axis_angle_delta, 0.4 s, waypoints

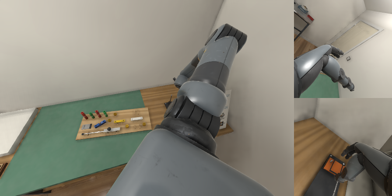R 135 -714 936, 2 0 -100, -70 -71 -1, 66, tips 17 5 124, 27 88 125, 6 88 124, -13 40 67. L 486 277 1418, 75 -67 -2, -66 -74 11, 96, tips 17 13 122, 29 -106 123, 6 -107 125, -18 -107 121. Base. Head -57 48. Camera 94 -66 1548, 37 -56 -74, -83 -55 0

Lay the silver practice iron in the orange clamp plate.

right position: 0.0 0.0 0.4; rotation: 0.99 0.11 0.12 0.2; thumb: 0.0 -0.1 0.0; index: 0.0 0.1 0.0; ring: 0.0 0.0 0.0
head: 0.1 0.0
